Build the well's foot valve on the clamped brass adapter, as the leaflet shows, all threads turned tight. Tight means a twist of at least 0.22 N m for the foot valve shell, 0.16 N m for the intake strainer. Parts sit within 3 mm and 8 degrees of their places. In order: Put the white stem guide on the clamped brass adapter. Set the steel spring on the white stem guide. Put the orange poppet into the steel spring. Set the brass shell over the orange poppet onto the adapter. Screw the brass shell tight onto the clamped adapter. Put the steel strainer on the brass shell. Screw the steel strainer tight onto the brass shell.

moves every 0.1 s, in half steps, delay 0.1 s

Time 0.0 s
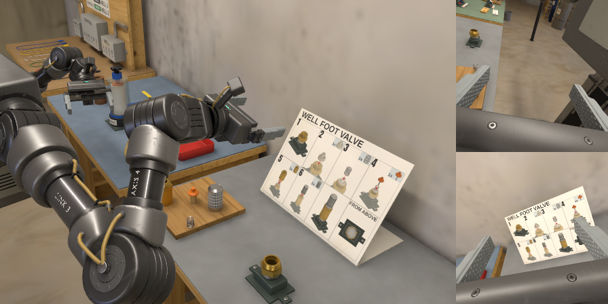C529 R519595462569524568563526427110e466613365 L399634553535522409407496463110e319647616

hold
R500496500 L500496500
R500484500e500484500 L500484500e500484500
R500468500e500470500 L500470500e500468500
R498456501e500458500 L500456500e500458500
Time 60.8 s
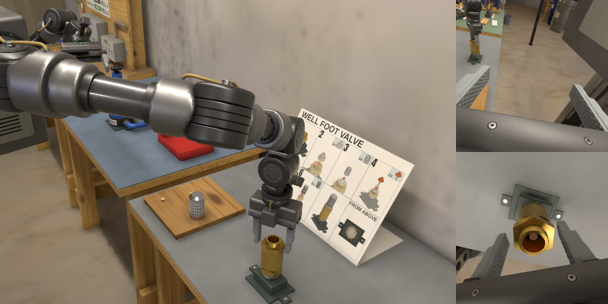C529 R528674451500600500593500464066e497573410 L399603553535522409407496463110e319617616

R500500500500388500500
R500498500500422500500e504488507
R500500500500464500460
R500498500500490500460
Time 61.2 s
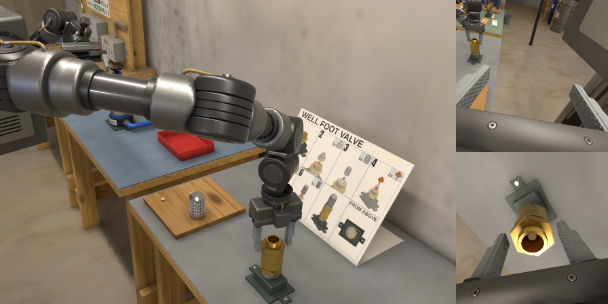C529 R528674451500600500595500530066e497570411 L399603553535522409407496463110e319617616

R498500501500498500460
hold
R500500500500500500460
R500500500500500500490
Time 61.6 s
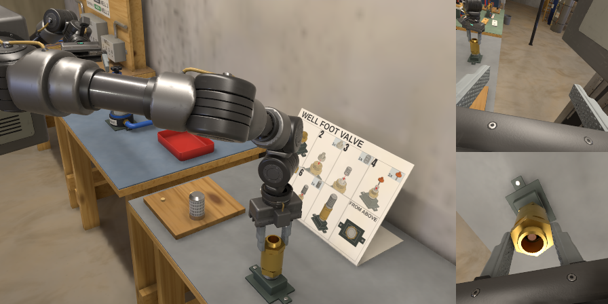C529 R528674451500600500595499533050e497570411 L399603553535522409407496463110e319617616

R500500500500506500490
R500500500500534500490
R500500500500566500500
R499500498500592500500
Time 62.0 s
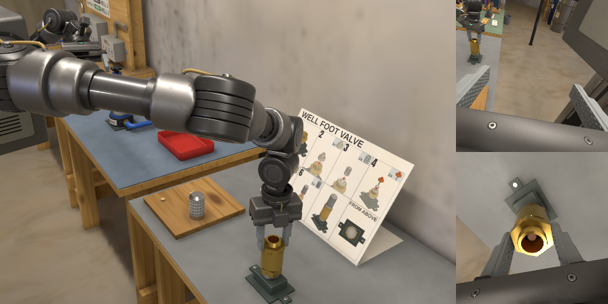C529 R528674451500600500600500508050e497571410 L399603553535522409407496463110e319617616

R497500499500608500500
R497500499500616500500e499510496
R497500499500616500500
R496500499500616500500
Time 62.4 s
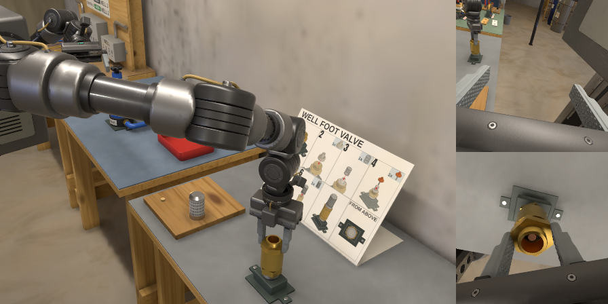C529 R529674451500600500574500433050e497573409 L400603553535522409407496463110e319617616

R496500499500618500500
R496500501502618499500
R494500502502618499500e498508494
R494500502500616500500
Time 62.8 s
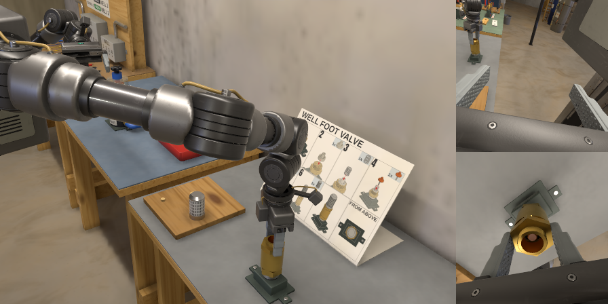C529 R529675451500600500508500400050e496576408 L400603553535522409407496464110e319617616

R494500502500618500500
R495500504500616500500
R495500504500616500500
R495500504502618499500
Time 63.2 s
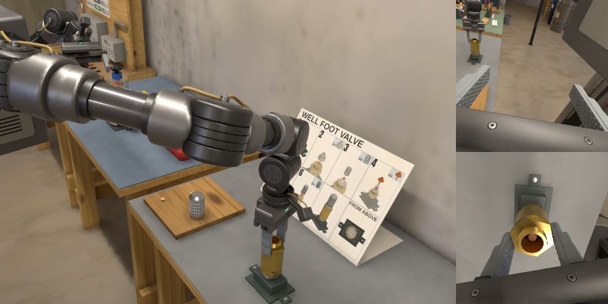C529 R529675450500600500422500437050e496579407 L400603552535522409407496464110e319617616

R496500506502618499500e499508498
R496502506502616499500
R497502505502616499500
R498502507502616499500
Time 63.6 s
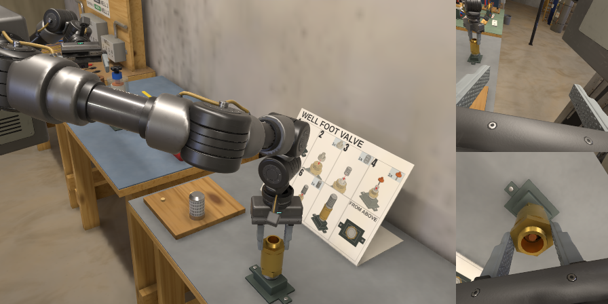C529 R528675450500600500400500508050e495580407 L399603552535522409407496464110e319617616

R498502507499616498500
R500502506499616498500
R500502506499616498500e498508501
R500502506499618498500
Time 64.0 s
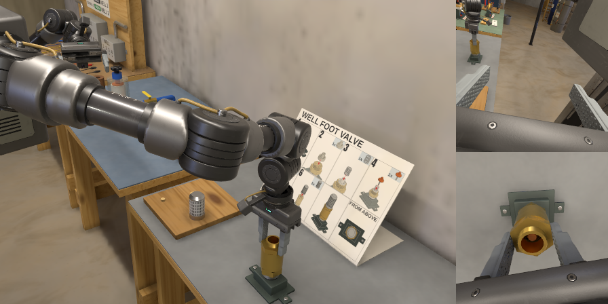C529 R528675451499600500450500586050e495583406 L399603552535522409407496464110e319617616

R501502504499614498500
R501502504499596498500
R501502504499572498500
R501502504499540498500
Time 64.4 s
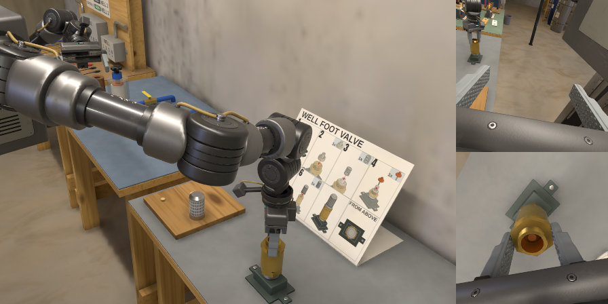C529 R528675451499600501517500599050e494585406 L399603553535522409407496463110e319617616

hold
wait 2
R501500502499498498517
hold
hold
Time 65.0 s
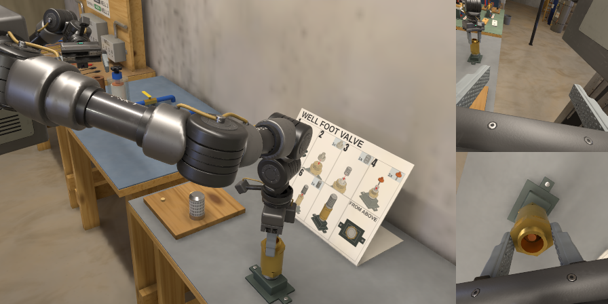C529 R528675451499600501524500597050e494586406 L399603553535522409407496463110e319617616

R501500502499500498500
hold
hold
R502500499500480500500e503492503
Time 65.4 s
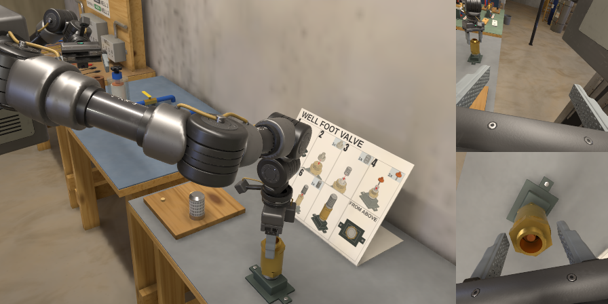C529 R528675451500600500523500597067e494586406 L399603553535522409407496463110e319617616

R502500499500446500500
R500500500500418500500
R498500501500398500500
R500498500500388500500
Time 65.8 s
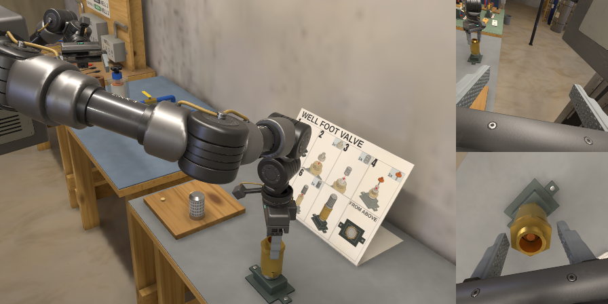C529 R528675451500600500480500598067e495584406 L399603553535522409407496463110e319617616

R499500498500384500500e503488501
R500500500500384500500
R500500500500384500500
R500500500500384500500
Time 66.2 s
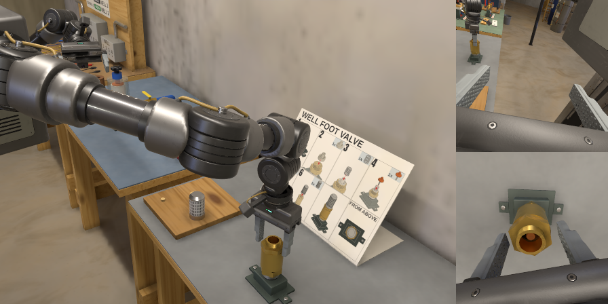C529 R528675451500600501413500550067e495582407 L399603553535522409407496463110e319617616

R500498500500384500500e503484503
R498498501500386500500
R500498500499386498500
R500500500499384498500
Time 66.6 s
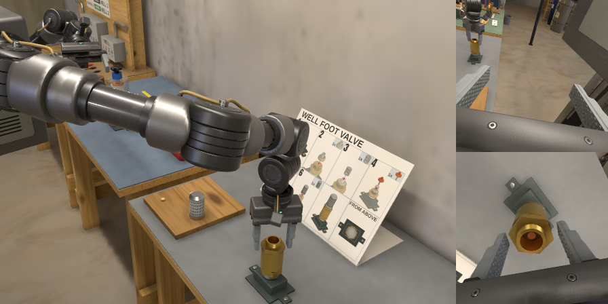C529 R528675451500600500405500467067e496579407 L399603553535522409407496463110e319617616

R500500500500384500500
R500500500500384500500e504484507
R500500500500384500500
R500498500500384500500
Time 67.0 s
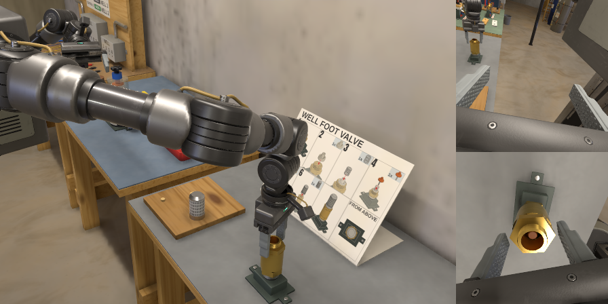C529 R528675451500600500462500407067e496576408 L399603553535522409407496464110e319617616

R500500500500384500500
R500500500500384500500
R500500500500384500500
R500498500500406500500
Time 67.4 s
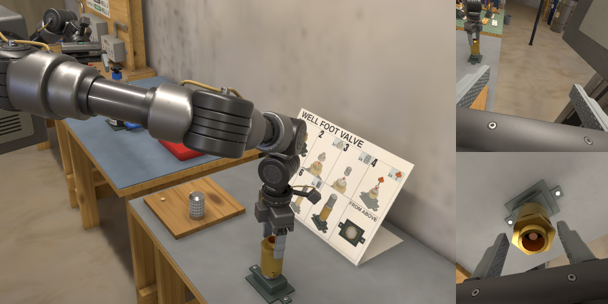C529 R528675451500600500535500406067e497575409 L399603553535522409407496463110e319617616

R500498500500448500500
R497500499500480500460
R500500500500496500460
R500500500500500500460
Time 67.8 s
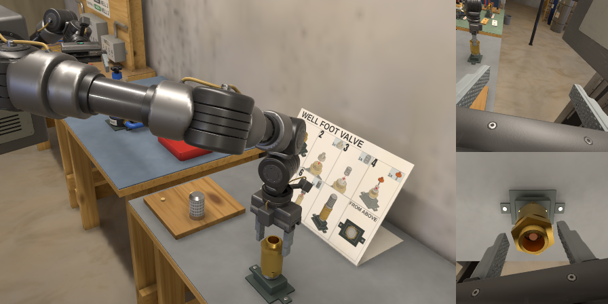C529 R528675451500600500573500431067e497574409 L399603553535522409407496463110e319617616

hold
R498500501500500500460
R496500501500500500490
R496500501500518500490
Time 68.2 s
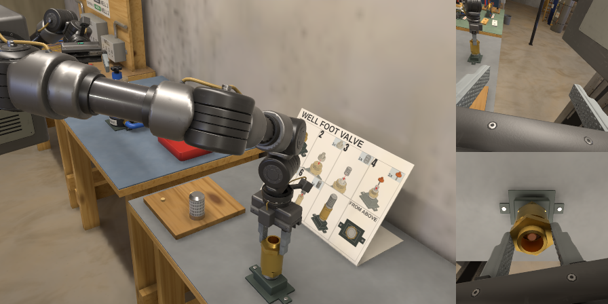C529 R529675451500600500573500431049e497574409 L400603553535522409407496463110e319617616

R496500501500550500490e500500500
R496500501500580500500
R496500501500602500500
R496500501500612500500
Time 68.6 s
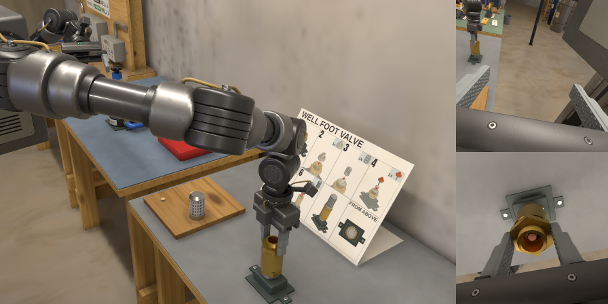C529 R529675451500600500539500408049e497575409 L400603553535522409407496463110e319617616

R497500503500616500500
R497500503500616500500
R497500503500618500500e496508495
R497500503500616500500
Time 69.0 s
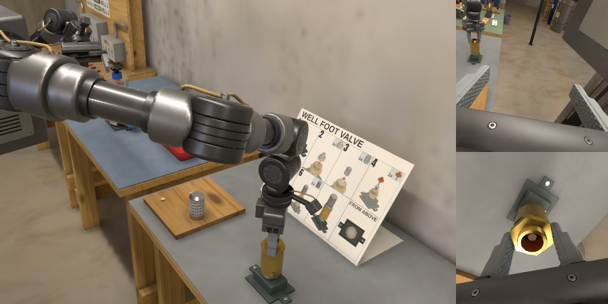C529 R529675451500600500457500410049e496578408 L399603552535522409407496463110e319617616

R497500503499618498500
R497500503499618498500
R497500503500618500500e497508497
R497500503502618499500
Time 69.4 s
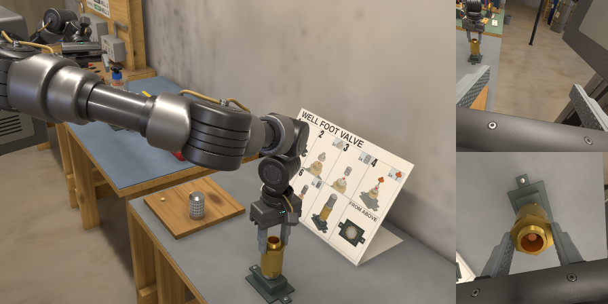C529 R528675451500600500404500473050e495580407 L400603553535522409407496463110e319617616

R497500505502616499500
R497500505502618499500
R499500504501618497500
R499500504499616498500e497508499
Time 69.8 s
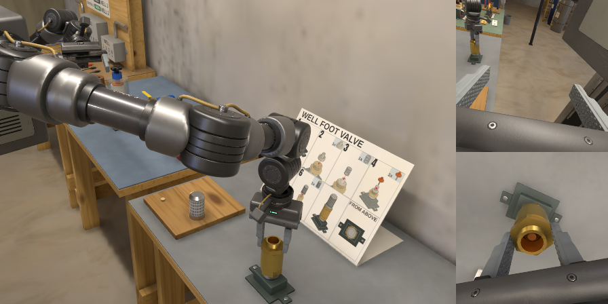C529 R528675451500600500416500555049e495583407 L399603552535522409407496463110e319617616

R499500504499616498500
R499500504499606498500
R499500503499584498500
R499500503499556498500
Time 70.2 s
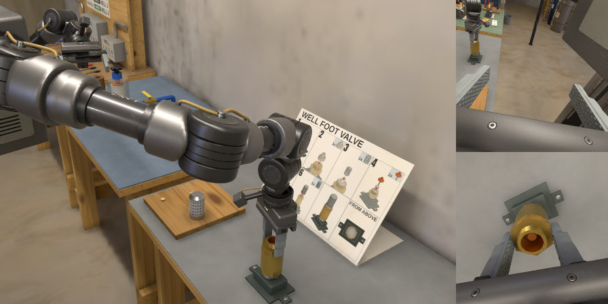C529 R528675451499600500472500596050e495584406 L399603553535522409407496463110e319617616

R499500503499528498500
hold
hold
R499500503500506500517
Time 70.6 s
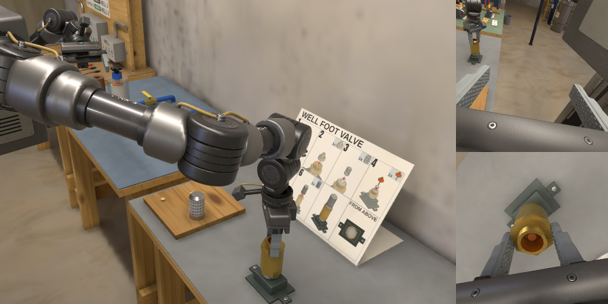C529 R528675451500600500494500600050e494585406 L399603553535522409407496463110e319617616

hold
hold
hold
R500498500
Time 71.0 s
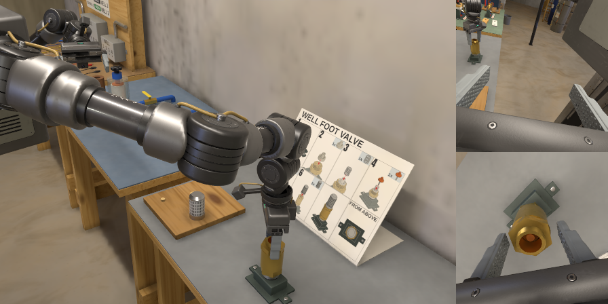C529 R528675451500600500496500600067e494585406 L399603553535522409407496463110e319617616

R500488500
R500474500
R496452506500490500500e505466496
R488440515500476500496e505454496
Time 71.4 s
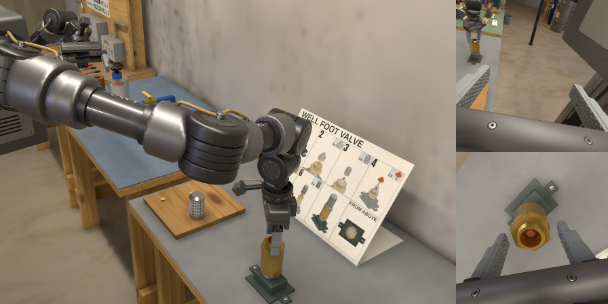C529 R528670452500600500494500600067e495582405 L399603553535522409407496463110e319617616

R476456529500448500500e510450511
R462482544498420501500e510462522
R458498552498408501500e510480530
R458506552500408500500e511496534
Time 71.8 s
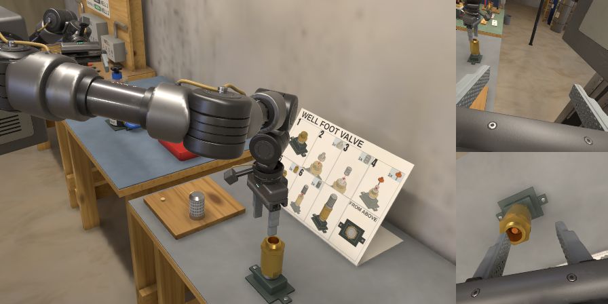C529 R521664460501600500446500584063e497574409 L399603553535522409407496463110e319617616

R458506552501406502500
R456506551500404500500
R456504553500404500500
R457506554500406500500
